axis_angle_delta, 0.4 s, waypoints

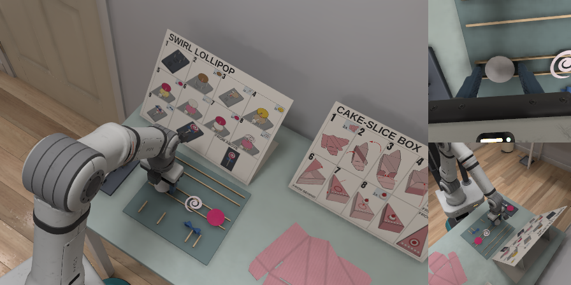R 447 158 21, 0 0 -100, 31 -95 0, 59. Camera 150 -272 1053, 41 36 -84, 75 -65 9

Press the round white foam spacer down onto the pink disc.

position: 0.0 0.0 0.0; gripper: 4.6
